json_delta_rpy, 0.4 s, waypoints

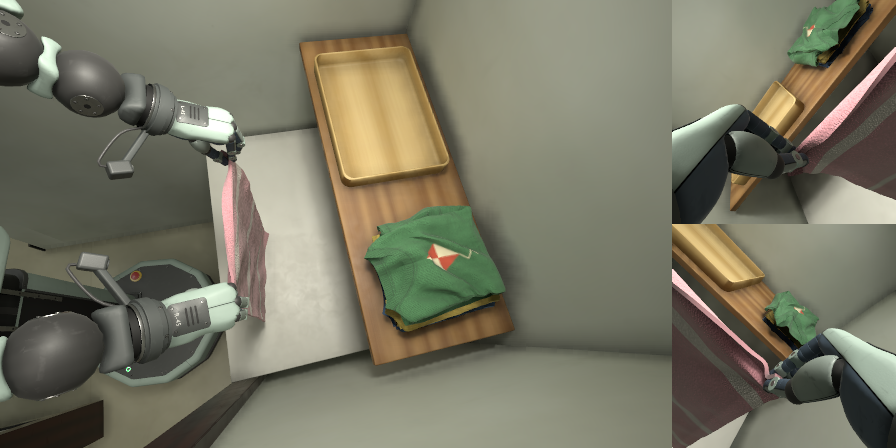R 521 -63 486, 14 17 -98, 98 13 17, 0, tips 13 30 105, 15 42 105, 2 39 106, -11 38 103. L 522 163 483, 16 1 -99, -99 -3 -16, 0, tips 17 -29 106, 14 -42 105, 4 -39 104, -11 -38 103. Base. Camera 617 -123 965, 13 31 -94, 99 -11 10

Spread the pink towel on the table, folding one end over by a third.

{"right": {"position": {"x": 0.4, "y": 1.3, "z": -0.8}, "rotation": {"roll": -0.4, "pitch": -0.2, "yaw": 0.0}, "thumb": {"thumb_x": 2.4, "thumb_y": 22.8, "thumb_z": -9.6}, "index": {"index_x": 1.2, "index_y": -13.1, "index_z": -5.5}, "middle": {"middle_x": 1.7, "middle_y": -6.7, "middle_z": -4.0}, "ring": {"ring_x": 0.1, "ring_y": 0.4, "ring_z": -0.1}}, "left": {"position": {"x": 0.3, "y": -1.9, "z": -0.8}, "rotation": {"roll": 0.2, "pitch": 0.0, "yaw": 0.3}, "thumb": {"thumb_x": -2.0, "thumb_y": -23.5, "thumb_z": -9.1}, "index": {"index_x": 1.8, "index_y": 11.9, "index_z": -4.7}, "middle": {"middle_x": 0.1, "middle_y": 3.7, "middle_z": -1.7}, "ring": {"ring_x": 0.0, "ring_y": 0.1, "ring_z": 0.0}}, "base": {"forward": 0.1, "left": 0.0, "turn_left": 0.0}}
